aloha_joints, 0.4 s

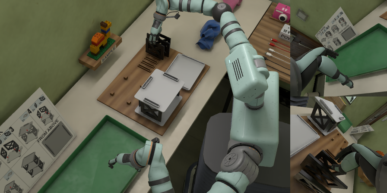R joints 70 87 -69 64 -67 89 68, 519 -476 133, 0 1 -100, 34 94 1, 15, tips 13 25 104, 18 53 105, 4 53 106. L joints 52 75 -13 125 106 -115 89, 483 284 245, 0 0 -100, -100 0 0, 81, tips 13 10 103, 18 -89 104, 3 -90 105. Torso joints 191. Base. Camera 308 810 1478, 11 -57 -82, -98 -21 1
[0.908, 1.317, -0.228, 2.190, 1.848, -2.007, 1.557, 1.00, 0.013, 0.010, 0.103, 0.018, -0.089, 0.104, 0.003, -0.090, 0.105, 1.225, 1.527, -1.209, 1.124, -1.161, 1.547, 1.190, 0.18, 0.013, 0.025, 0.104, 0.018, 0.053, 0.105, 0.004, 0.053, 0.106, 0.191, 0.000, 0.000, 0.000]

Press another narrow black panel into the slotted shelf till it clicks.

[0.908, 1.318, -0.228, 2.190, 1.848, -2.007, 1.557, 1.00, 0.013, 0.010, 0.103, 0.018, -0.089, 0.104, 0.003, -0.090, 0.105, 1.204, 1.517, -1.209, 1.120, -1.149, 1.524, 1.184, 0.19, 0.013, 0.025, 0.104, 0.018, 0.053, 0.105, 0.004, 0.053, 0.106, 0.191, 0.000, 0.000, 0.001]
